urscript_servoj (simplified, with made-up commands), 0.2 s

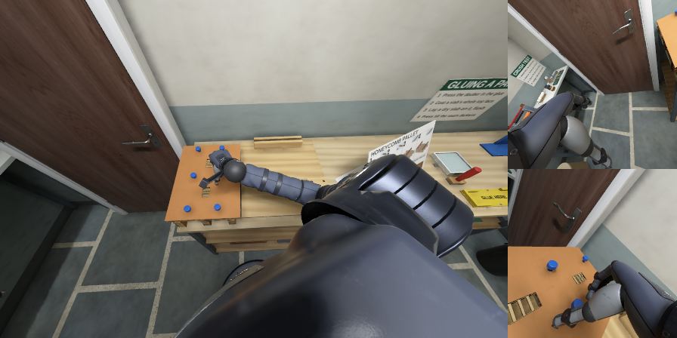R joints 10 27 -34 111 -10 -63 49, 537 -176 167, 29 -2 -96, 95 -7 29, 37, tips 52 -13 118, 20 38 112, 5 39 108, -10 38 59, -21 38 54. L joints 41 108 -67 131 54 -33 49, 380 420 299, 0 0 -100, -100 0 0, 96, tips 15 12 123, 21 -106 124, 4 -106 125, -13 -107 122, -28 -104 102. Torso joints 916. Base. Head -38 55. Camera 107 -44 766, 45 -35 -82, -61 -79 0
right: servoj([0.1694, 0.4791, -0.5869, 1.9348, -0.1773, -1.1061, 0.8622])
right: rq_move(158)
right: set_thumb([0.052, -0.013, 0.118])
right: set_index([0.020, 0.038, 0.112])
right: set_middle([0.005, 0.039, 0.108])
right: set_ring([-0.010, 0.038, 0.059])
right: set_little([-0.021, 0.038, 0.054])
left: servoj([0.7206, 1.8823, -1.1608, 2.2870, 0.9476, -0.5832, 0.8478])
left: rq_move(0)
left: set_thumb([0.015, 0.012, 0.123])
left: set_index([0.021, -0.106, 0.124])
left: set_middle([0.004, -0.106, 0.125])
left: set_ring([-0.013, -0.107, 0.122])
left: set_little([-0.028, -0.104, 0.102])
set_torso([0.916])
set_base([0.000, 0.000, 0.0000])
set_head([-0.6551, 0.9664])

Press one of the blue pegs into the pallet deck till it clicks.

right: rq_move(184)
right: set_thumb([0.073, -0.012, 0.109])
right: set_index([0.019, 0.032, 0.104])
right: set_middle([0.006, 0.027, 0.092])
right: set_ring([-0.010, 0.037, 0.059])
set_base([0.000, 0.000, -0.0003])
